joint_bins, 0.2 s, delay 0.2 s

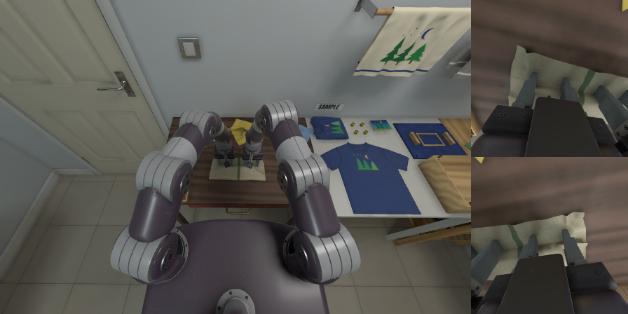R joints -14 69 2 86 -1 23 16, 497 -79 795, 0 -1 -100, -2 -100 1, 47. L joints -17 59 26 66 0 29 17, 503 52 794, 0 0 -100, -1 -100 0, 47. Torso joints 754. Base. Head 0 57. Camera 14 0 1616, 54 0 -84, 0 -100 0

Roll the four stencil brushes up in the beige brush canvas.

129 125 126 127 128 134 127 129 129 126 126 128 128 133 127 127 128 128 128 128 128 128
